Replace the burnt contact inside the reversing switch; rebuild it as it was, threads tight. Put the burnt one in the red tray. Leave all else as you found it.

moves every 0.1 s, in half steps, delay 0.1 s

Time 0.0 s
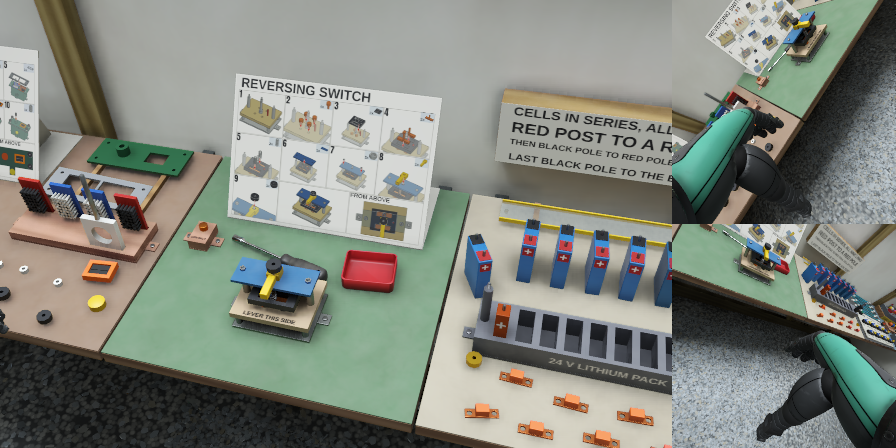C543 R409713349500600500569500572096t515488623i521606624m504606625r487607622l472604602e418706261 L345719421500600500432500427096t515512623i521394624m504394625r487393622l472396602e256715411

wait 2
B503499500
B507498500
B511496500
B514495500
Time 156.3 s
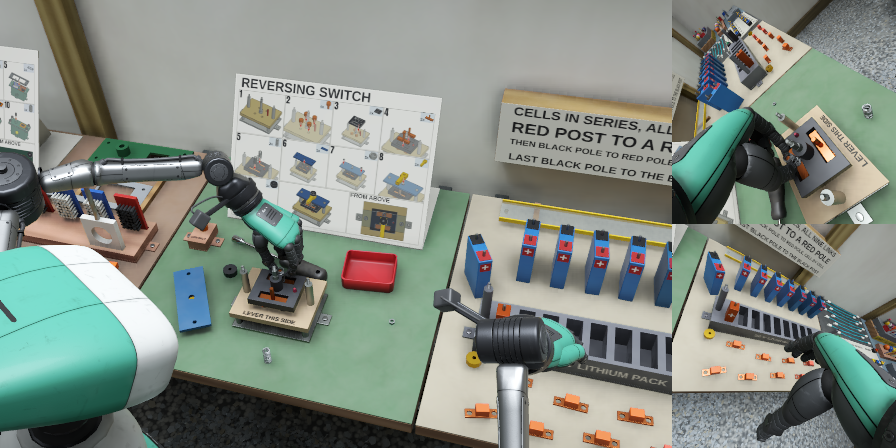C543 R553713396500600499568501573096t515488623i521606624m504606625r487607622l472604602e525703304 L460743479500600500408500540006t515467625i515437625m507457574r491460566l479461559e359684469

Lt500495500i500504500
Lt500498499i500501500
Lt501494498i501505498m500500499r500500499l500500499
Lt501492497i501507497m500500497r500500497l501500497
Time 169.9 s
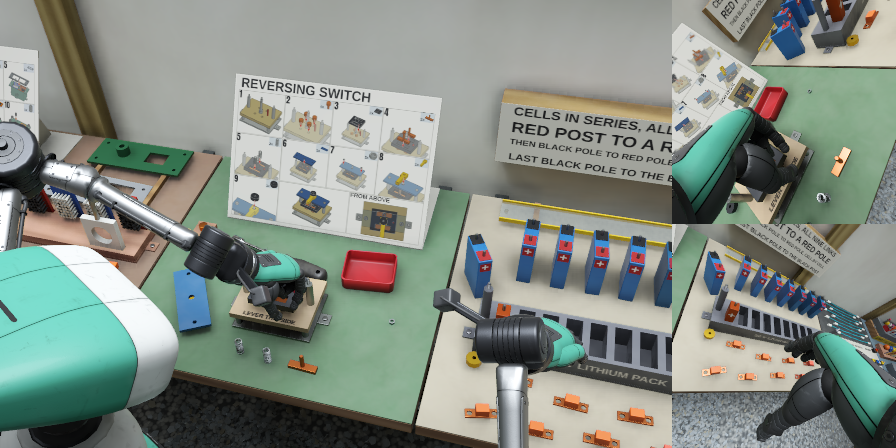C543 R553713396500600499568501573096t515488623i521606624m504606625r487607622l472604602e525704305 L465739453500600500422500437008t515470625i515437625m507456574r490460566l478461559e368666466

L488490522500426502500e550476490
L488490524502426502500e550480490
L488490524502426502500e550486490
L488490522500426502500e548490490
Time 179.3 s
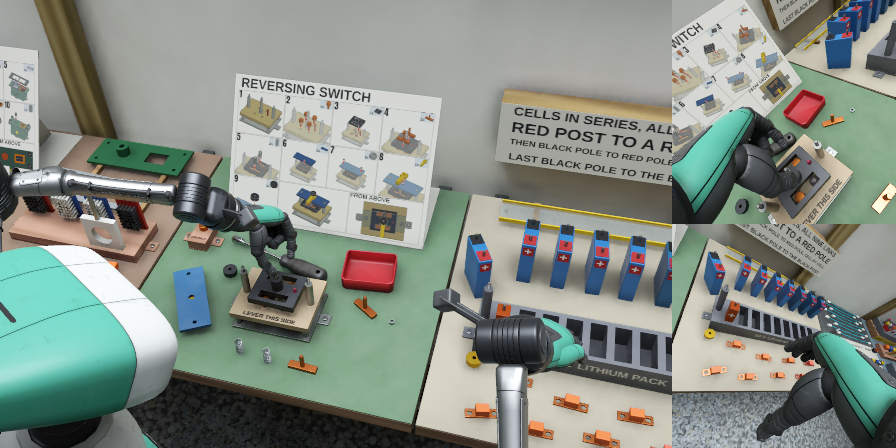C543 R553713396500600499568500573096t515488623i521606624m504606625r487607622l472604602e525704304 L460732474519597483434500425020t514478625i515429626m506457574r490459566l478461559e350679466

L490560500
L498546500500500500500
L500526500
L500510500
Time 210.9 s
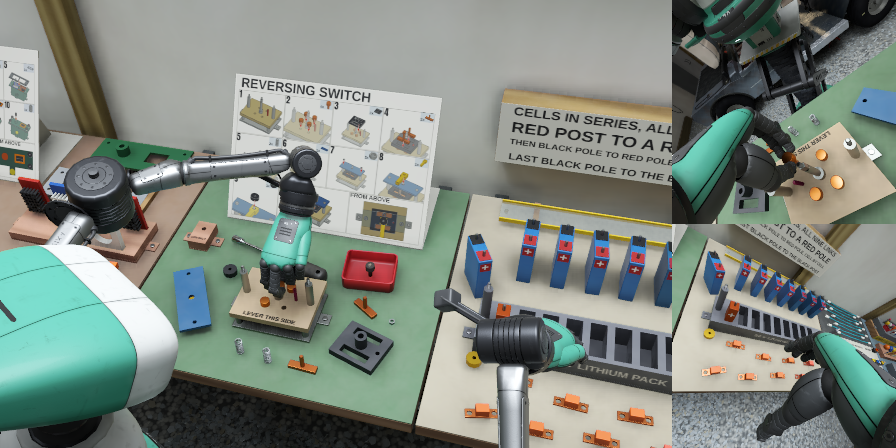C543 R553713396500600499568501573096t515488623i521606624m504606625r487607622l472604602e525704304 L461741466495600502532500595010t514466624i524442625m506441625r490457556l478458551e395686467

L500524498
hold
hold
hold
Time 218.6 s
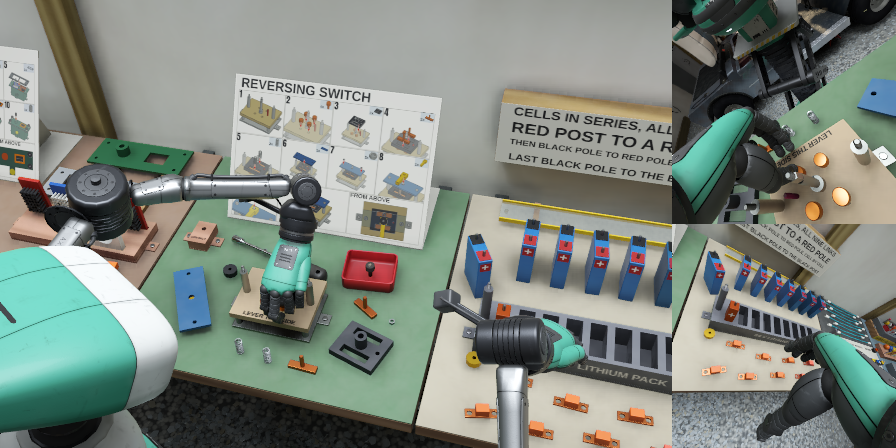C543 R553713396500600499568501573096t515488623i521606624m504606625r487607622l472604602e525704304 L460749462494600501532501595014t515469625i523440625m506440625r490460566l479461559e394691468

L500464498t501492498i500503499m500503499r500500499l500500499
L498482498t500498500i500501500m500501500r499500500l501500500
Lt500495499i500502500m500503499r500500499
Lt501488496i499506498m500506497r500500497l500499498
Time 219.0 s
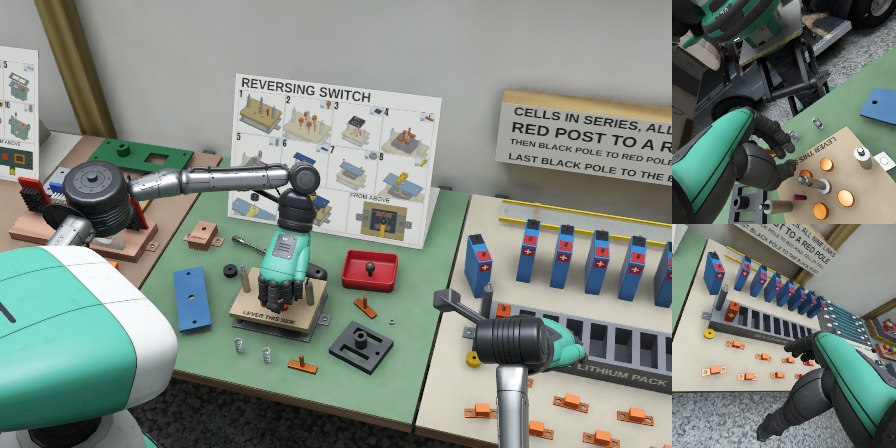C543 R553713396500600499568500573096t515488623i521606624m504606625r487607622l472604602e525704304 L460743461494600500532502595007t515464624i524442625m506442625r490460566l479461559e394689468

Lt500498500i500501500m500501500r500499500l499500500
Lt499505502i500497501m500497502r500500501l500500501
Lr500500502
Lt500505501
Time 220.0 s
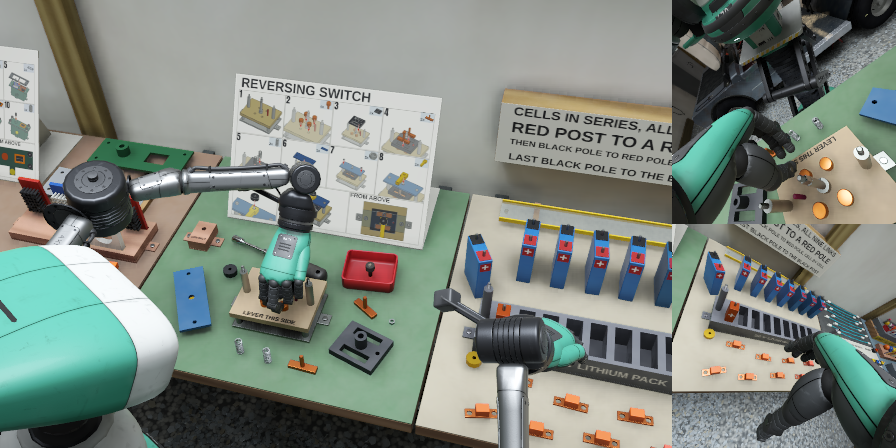C543 R553713396500600499568501573096t515488623i521606624m504606625r487607622l472604602e525704304 L460743462494600500532502595009t515465624i523441625m506441625r490460566l479461560e394689468

Lt500529502i498470502m499517473
Lt500538500i495463499m500513460
Lt500531497i495471496m501506465
Lt500520496i494483496m501498477
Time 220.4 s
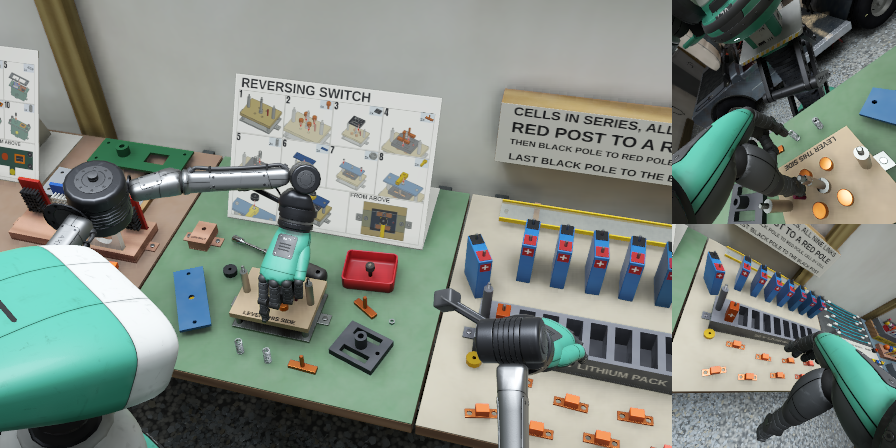C543 R553713396500600499568501573096t515488623i521606624m504606625r487607622l472604602e525704304 L460743462494600500532502595052t515499626i521405627m505458590r490460566l479461560e394689468

hold
Li497496498
Lm500500499
hold
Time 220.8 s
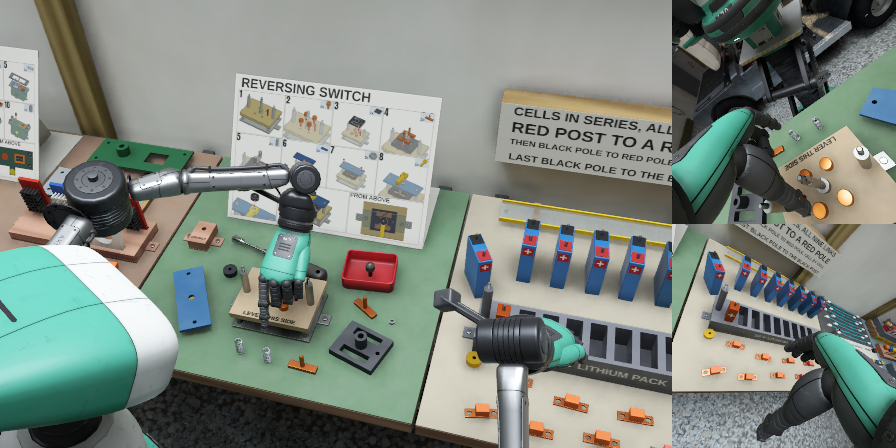C543 R553713396500600499568501573096t515488623i521606624m504606625r487607622l472604602e525704304 L460743462494600500532502595071t515512623i516395624m506456574r490460566l479461560e394689468

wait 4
L507484497t500498501i500509502
L513470494500496500500t500492501i500515502
L521472493498478502500t500488501i500517501e507486497
L523488494495458503500t500487501i500512500e496494501
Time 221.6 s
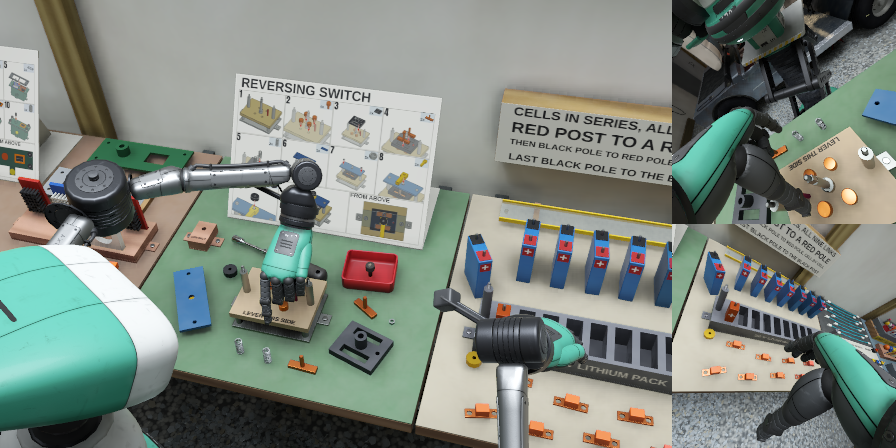C543 R553713396500600499568501573096t515488623i521606624m504606625r487607622l472604602e525704304 L461740461494600500531502595065t515510624i515404625m506456574r490460566l479461560e395688468

L523500494495442505500i500512500e483500505
L523504494495432505500i500513500
L528504492495428505500t500497498i500512500
L532506491493428505500t500492499i500505500
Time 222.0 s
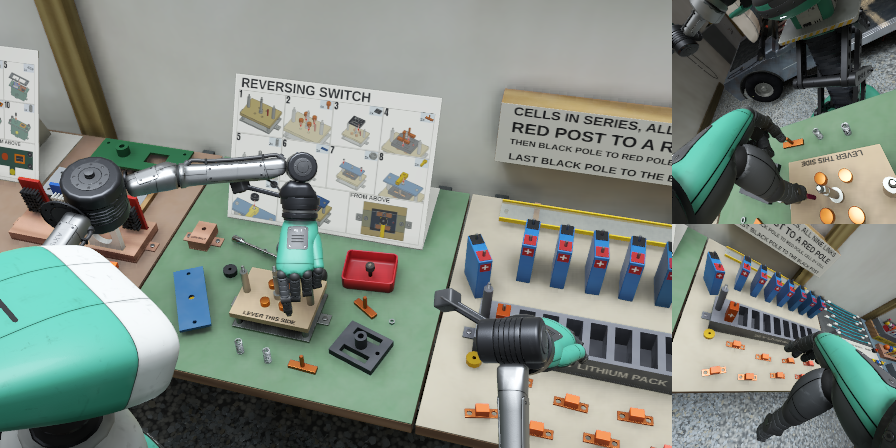C543 R553713396500600499568500573096t515488623i521606624m504606625r487607622l472604602e525704304 L465739460492600495501505600044t515496626i515419625m506456574r490460566l479461560e392687469

L536508490493428505500t500489500i500504500e465498506
L536508490493428505500t500488500
L536508490495428505500t500489500
L534508489495428505500t500499500i500503500
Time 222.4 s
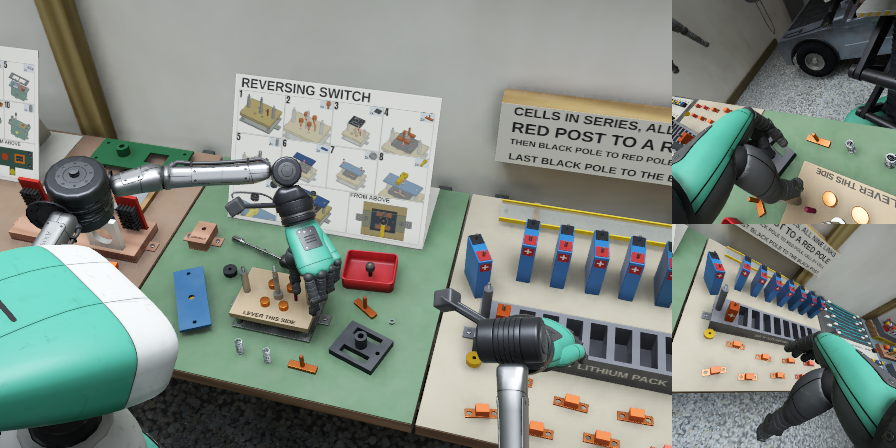C543 R553713396500600499568501573096t515488623i521606624m504606625r487607622l472604602e525704304 L473740457493599486445508583029t515486624i515428625m506456574r490460566l479461560e385688470

L534508487495428503500t501493499i501510498m500500498r500500498l500500499e465484502
L534508487495428503500t500497500i499500500m500501500r499500500l500501500e474472500
L534508487495428505500t500494499i500503499m500501500r499500500l500500499e482466497
L536506488495428505500t499499501i499495501m500500501r500500501l500500501e499452492
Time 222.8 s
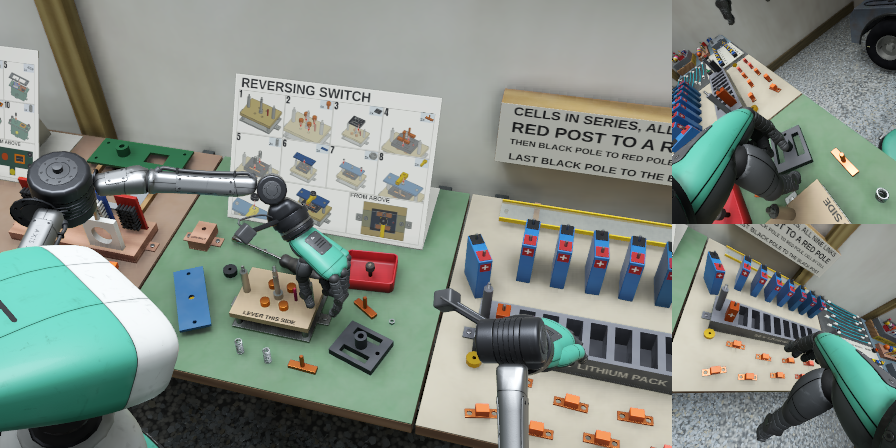C543 R553713396500600499568501573096t515488623i521606624m504606625r487607622l472604602e525704305 L481742455498598480411507545018t516478624i516434625m506457573r490460565l479461559e379685470

Re499496496 L534508487495428505500e513436484
L534504487495430505500e531412473
L526508488495432505500e550394455
L520502491495436503500e564374429
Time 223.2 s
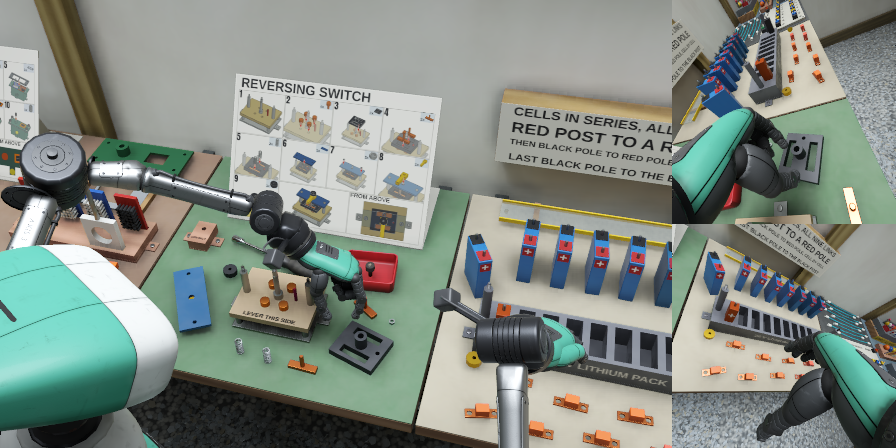C543 R553713396500600499568500573096t515488623i521606624m504606625r487607622l472604602e525703304 L488744453504597477400504502019t515477625i515430625m506457574r490460566l478461560e382672467

L519508493495444503500e579384414
L523520494497454506500e581428424
L522530491497470504500e559480463
L513538494e528520503
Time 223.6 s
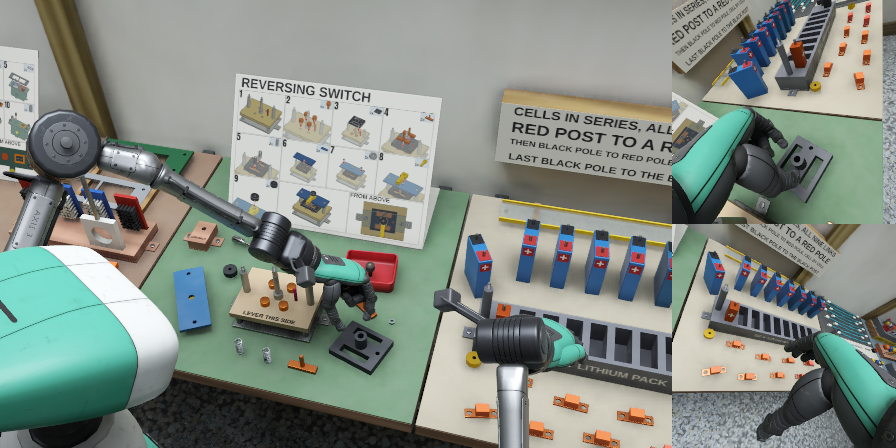C543 R553713396500600499568500573096t515488623i521606624m504606625r487607622l472604602e525704304 L494746450511597477409500458020t515477625i515429626m506457574r490460566l478461560e396651453

L506528499e510528516
L500514500
hold
hold
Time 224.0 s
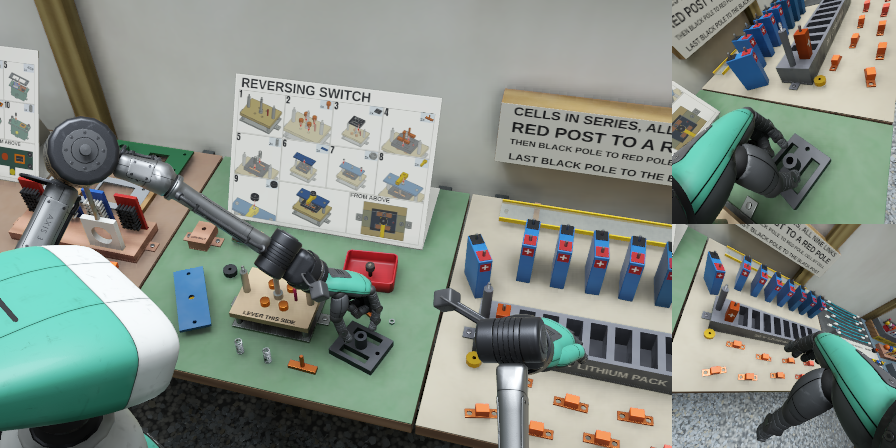C543 R553713397500600499568501573096t515488623i521606624m504606625r487607622l472604602e525704304 L496752450512597477412500452020t515477625i515429626m506457574r490460566l478461560e400655454

hold
hold
L501510504
L501520506e502522514
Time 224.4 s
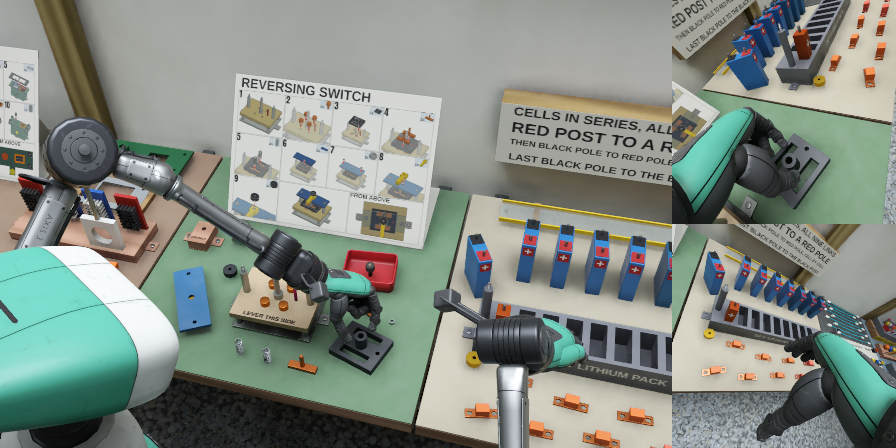C543 R553713396500600499568500573096t515488623i521606624m504606625r487607622l472604602e525704304 L496752449512597477412500452020t515477625i515429626m506457574r490460566l478461560e400655454

L501526504e501532520
L502522502e497530520
L500516500e498520512
L500504500e499510506
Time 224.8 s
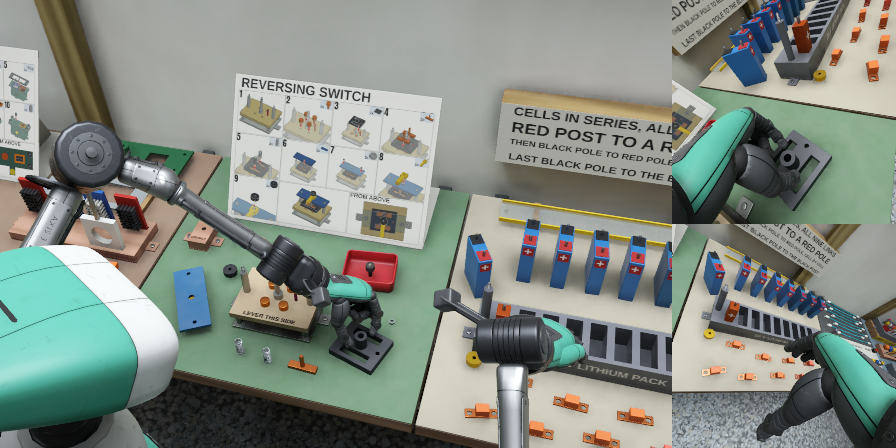C543 R553713396500600499568501573096t515488623i521606624m504606625r487607622l472604602e525704304 L496757450512597477412500452020t515477625i515429626m506457574r490460566l478461560e400660457

hold
hold
Lt500494500i500504500
Lt500492500i500506500e495506505
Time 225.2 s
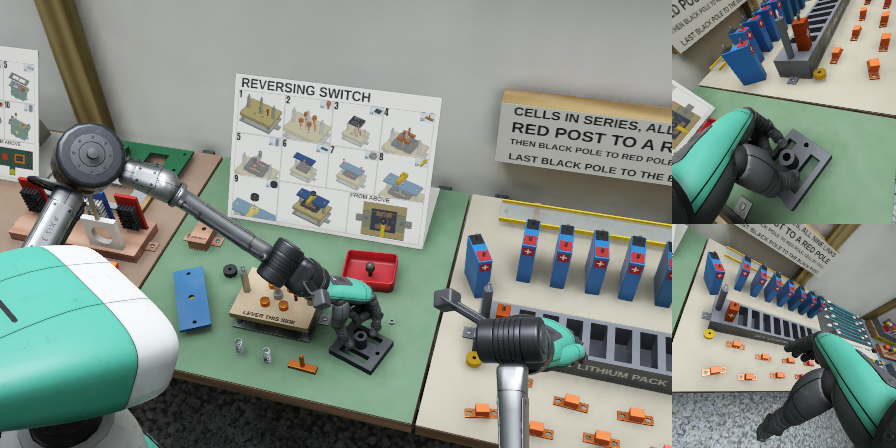C543 R553713396500600499568500573096t515488623i521606624m504606625r487607622l472604602e525704304 L496757450513597477412500452020t515477625i515429626m506457574r490460566l478461560e400661458

Lt500492500i500506500
Lt500494500i500506500
Lt500493499i500506500
Lt500498499i500502499
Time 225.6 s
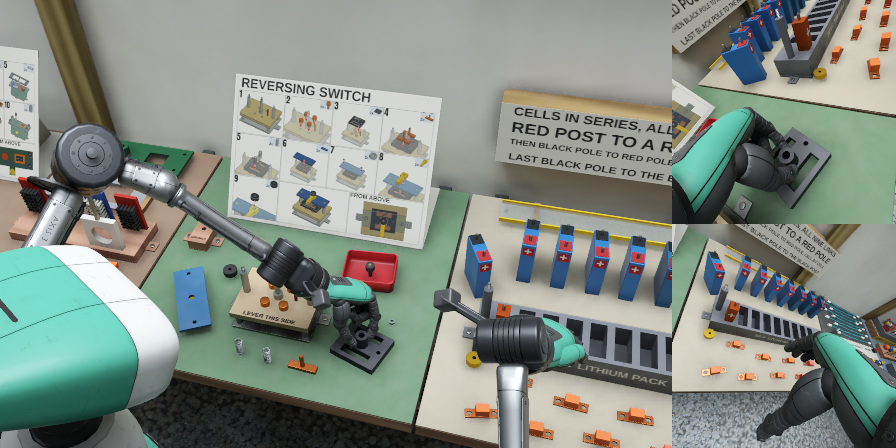C543 R553713396500600499568501573096t515488623i521606624m504606625r487607622l472604602e525704304 L496757450513597477412500452009t515470625i515435626m506457574r490460566l478461560e399662459

Lt501492497i501508497m500500499r500500499l501500499
Lt501486495i502514495m500500497r500500497l501500497
Lt502481493i503517494
Lt502482494m500500497r500500497l501500497
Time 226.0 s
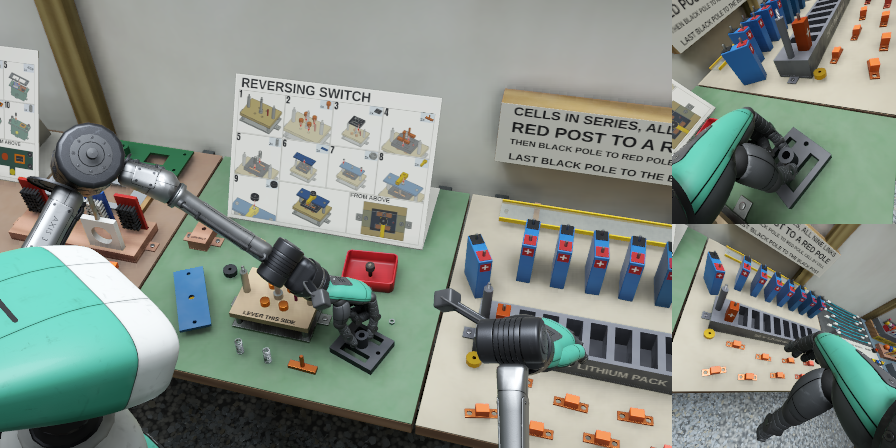C543 R553713396500600499568501573096t515488623i521606624m504606625r487607622l472604602e525704304 L496757450513597477412500452006t515468624i515437625m506456573r490460565l479461559e399662459

Li503517494m500500497r500500497l501500497
Lm500500497
L500496500m500500497r500500497l500500498e498502502
L500484498m500500497l500500498e491502505
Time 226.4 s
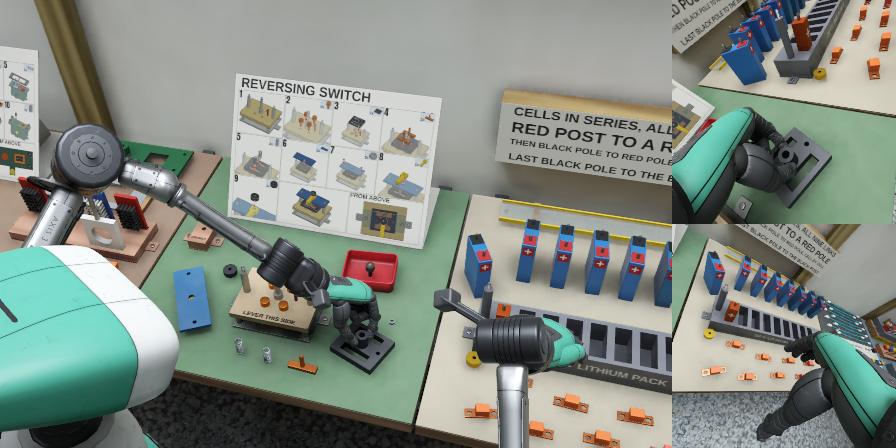C543 R553713396500600499568501573096t515488623i521606624m504606625r487607622l472604602e525704304 L496757450513597477412500452005t515467624i516437625m506456569r490460561l479461555e399662459

L498468498m500500497r500499497l500499498e478500509
L494444501e464498512
L487426504m500500497r500499498l500499498e444502519
L476412512e429512525
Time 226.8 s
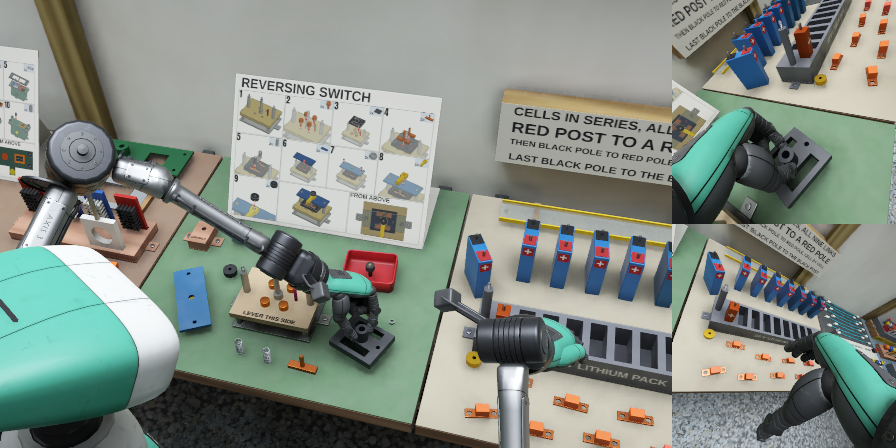C543 R553713396500600499568501573096t515488623i521606624m504606625r487607622l472604602e525704304 L496751450513597477412500452005t515467624i516437625m506456566r490460558l479460553e395662460

L462410522500498500500e419516523
L446420530500490500500m500499499r499499499l500499499e410518520
L435432538500482500500e411510510
L424446544500474500500
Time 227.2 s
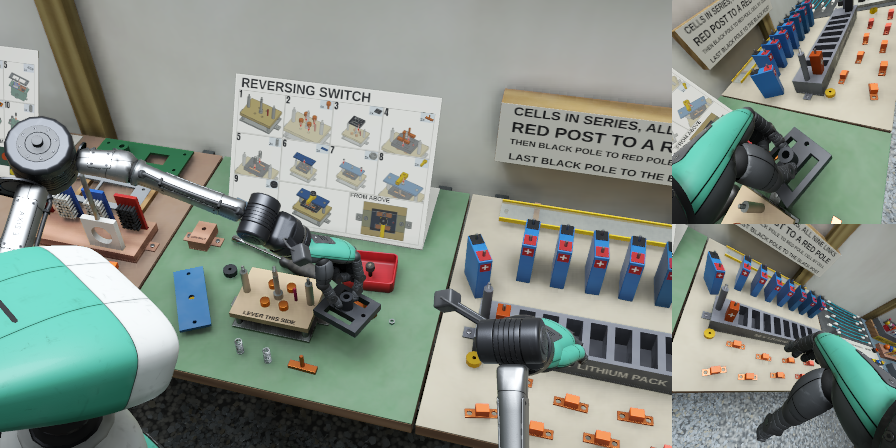C543 R553713396500600499568501573096t515488623i521606624m504606625r487607622l472604602e525704304 L488734455513597478414501449005t515467624i516437625m507456563r490459557l478459551e378665465

L418456545502470500500r500498499e409510497
L413464547502470500500e407528497
L415470551502474500500e412530492
L421482548500478502500
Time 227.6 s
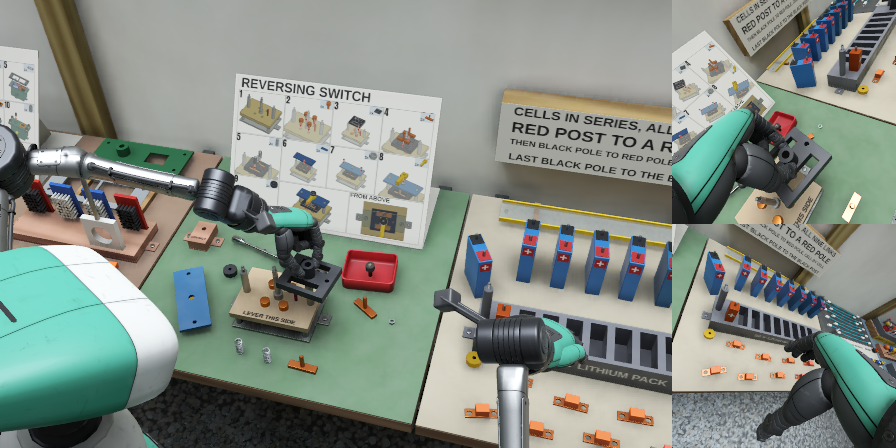C543 R553713396500600499568501573096t515488623i521606624m504606625r487607622l472604602e525704304 L474725463518597482424502435006t515467624i516437625m507455563r490457556l478459551e359667465

L433492540500482502500
L458512523500488500500
L482526511e486528502
L497522504e497522506
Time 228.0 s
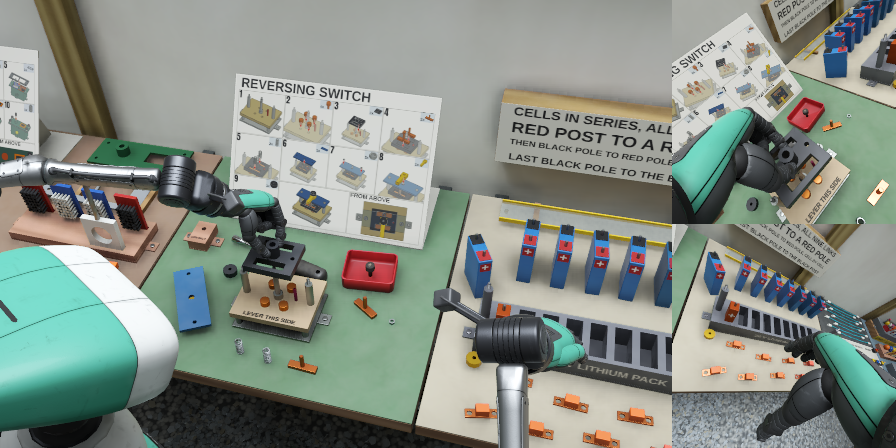C543 R553713396500600499568500573096t515488623i521606624m504606625r487607622l472604602e525704304 L458722473521597485435502424006t515467624i516437625m507455563r490457556l478459551e346674462

Le502506502
L500500500
hold
hold
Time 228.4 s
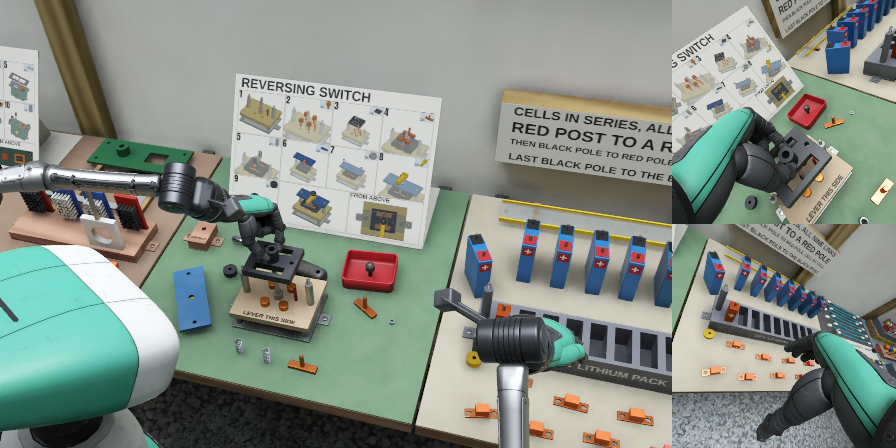C543 R553713396500600499568501573096t515488623i521606624m504606625r487607622l472604602e525704304 L458725473520597485435502424006t515467624i516437625m507455563r490457556l478459551e345676463

L498502502500498500500
L498506502498496498500
L498508502
L498510500
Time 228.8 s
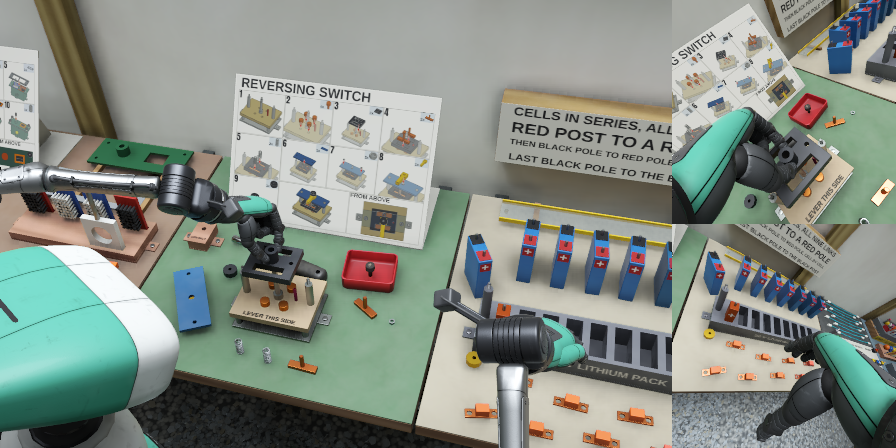C543 R553713396500600499568501573096t515488623i521606624m504606625r487607622l472604602e525704304 L457725474521597485436502423006t515467624i516437625m507455563r490457556l478459551e345676463

L500510500
L500510500
L500510500
L500510500
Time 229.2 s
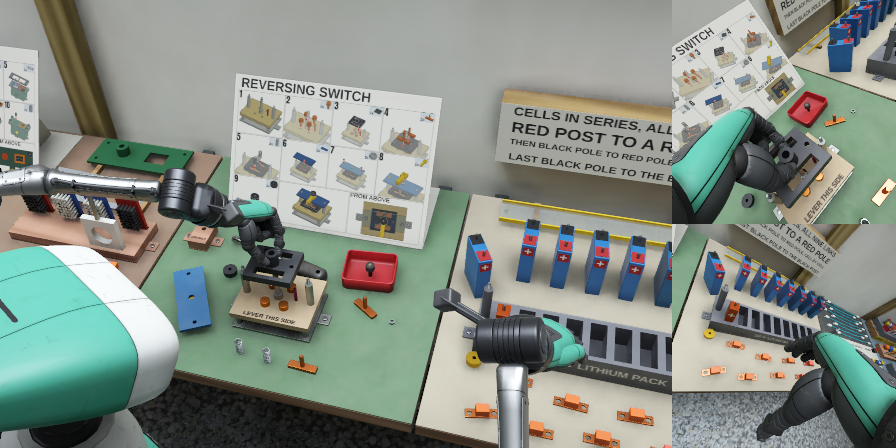C543 R553713396500600499568501573096t515488623i521606624m504606625r487607622l472604602e525704304 L457728474522596485437502423006t515467624i516437625m507455563r490457556l478459551e345677463

L500510500t503483495
L500510500
L500510500
L498510500
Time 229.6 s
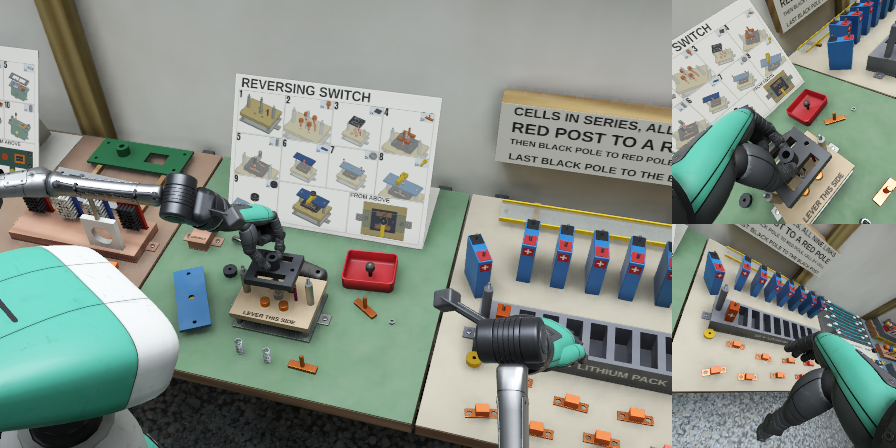C543 R553713396500600499568501573096t515488623i521606624m504606625r487607622l472604602e525704304 L457730474522596485437502423006t515467624i516437625m507455563r490457556l478459551e345678463

L498510500
L500510500
L500510500
L500510500
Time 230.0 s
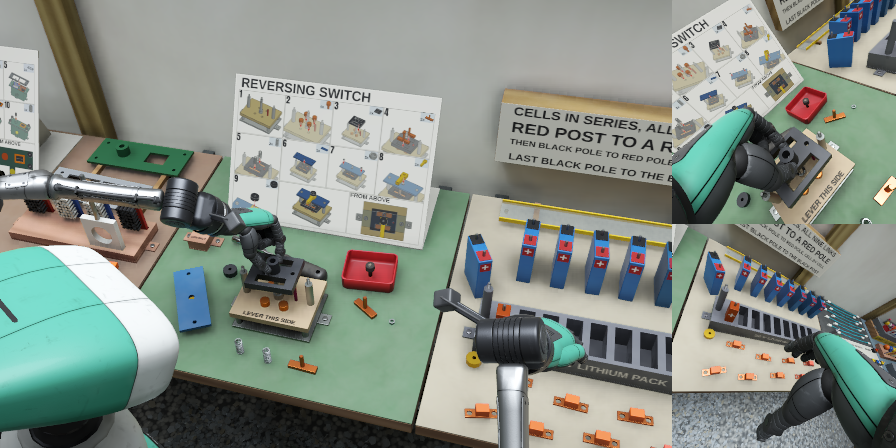C543 R553713396500600499568501573096t515488623i521606624m504606625r487607622l472604602e525704304 L457733474522596485436502423006t515467624i516437625m507455563r490457556l478459551e345679464

L500512500
L500512500
L498510500
L498510498
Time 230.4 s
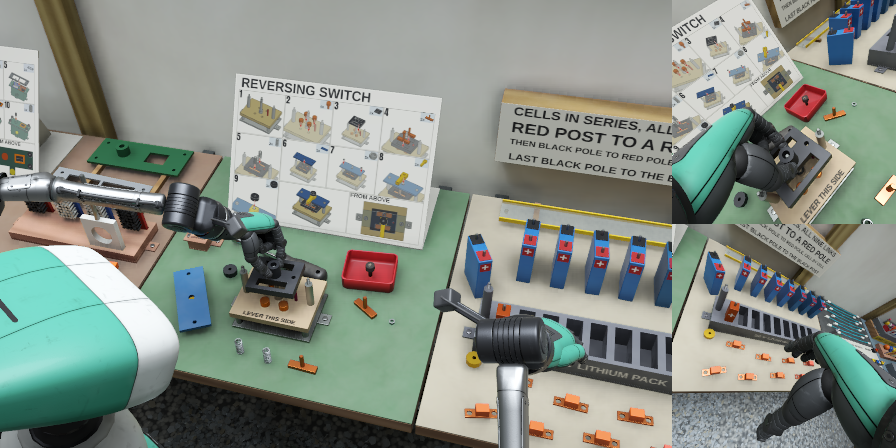C543 R553713396500600499568501573096t515488623i521606624m504606625r487607622l472604602e525704304 L457735474522596485437502423006t515467624i516437625m507455563r490457556l478459551e345679464

L500510498e504510503
L500510500e499516504
hold
hold
